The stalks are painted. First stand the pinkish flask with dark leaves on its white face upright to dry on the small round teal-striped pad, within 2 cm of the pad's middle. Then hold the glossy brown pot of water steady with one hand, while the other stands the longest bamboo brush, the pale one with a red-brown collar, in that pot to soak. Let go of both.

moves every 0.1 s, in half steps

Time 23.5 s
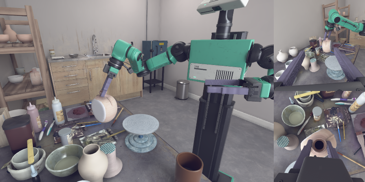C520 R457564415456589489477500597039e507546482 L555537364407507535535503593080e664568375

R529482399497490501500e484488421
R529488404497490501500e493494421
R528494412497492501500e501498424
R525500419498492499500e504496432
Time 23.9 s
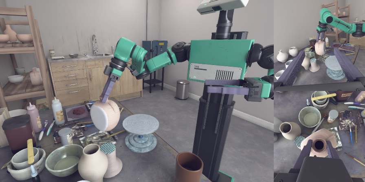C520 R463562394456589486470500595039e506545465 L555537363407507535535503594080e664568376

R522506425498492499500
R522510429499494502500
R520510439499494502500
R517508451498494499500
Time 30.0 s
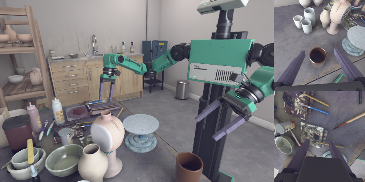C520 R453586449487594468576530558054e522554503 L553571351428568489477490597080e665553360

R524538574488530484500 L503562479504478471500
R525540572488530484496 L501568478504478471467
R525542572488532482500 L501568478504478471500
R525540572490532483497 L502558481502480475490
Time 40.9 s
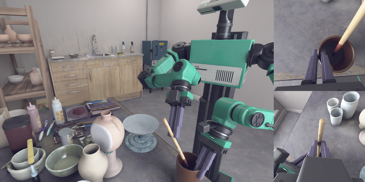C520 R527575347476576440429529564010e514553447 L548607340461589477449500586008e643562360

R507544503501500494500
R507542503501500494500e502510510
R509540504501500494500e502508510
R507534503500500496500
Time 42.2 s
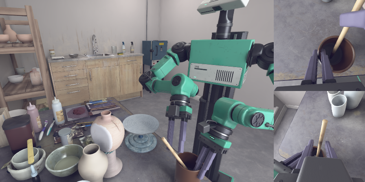C520 R529588347481578440431532565034e516557451 L548607340461589477449500586008e643562360

hold
hold
R500496504 L499498502500500500517
R503490508
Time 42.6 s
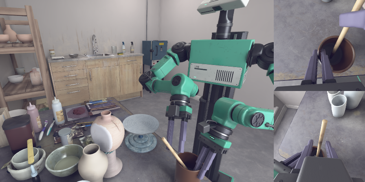C520 R529587347481578440431532565034e516557451 L548607340461589477449500586015e643562360

R506478516
R508464526
R510452533
R512442538
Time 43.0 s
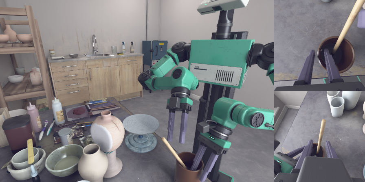C520 R531582351481578440431532565034e514556453 L547607340461589477449500586025e642562360

R513442541 L503496503
R511448535e486482507 L507490505
R510460526 L510478507
R507472518 L516464509e508498497
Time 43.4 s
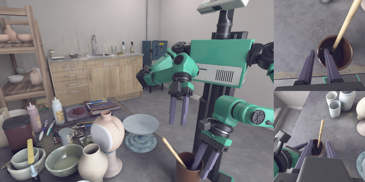C520 R533570359481578440431533564034e512553454 L549605341461589477449500586025e644562359

R504484511 L520452513
L526442516
L526440516
L524448515
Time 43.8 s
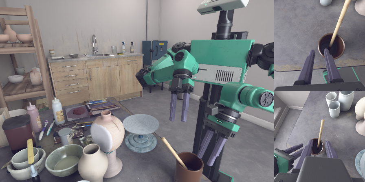C520 R534568361481578440431532565034e511552454 L554593344461589477449500586025e647560358

L517460512
L512476507
L507486505
hold
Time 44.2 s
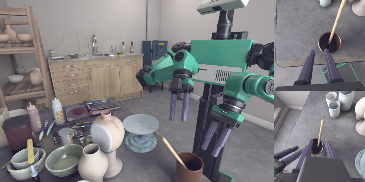C520 R534568361481578440431532565034e511552454 L556587345461589477449500586025e648558356

hold
hold
R501498503
hold
L499498502
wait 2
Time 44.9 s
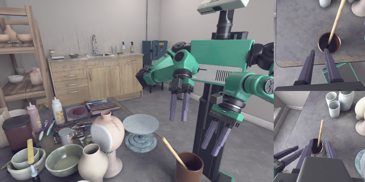C520 R534568361481578440431532565034e511552454 L556587345461589477449500586025e647558356

hold
hold
hold
hold
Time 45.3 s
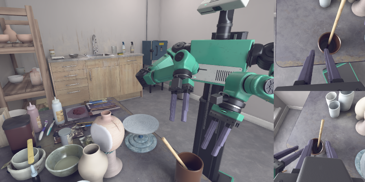C520 R534568361481578440431532565034e511552454 L556587345461589477449500586025e647558356

hold
hold
hold
hold
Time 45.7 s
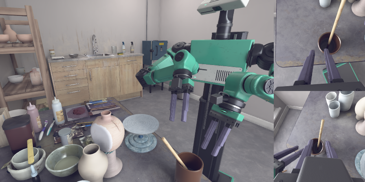C520 R534568361481578440431532565034e511552454 L556587345461589477449500586025e647558356

done
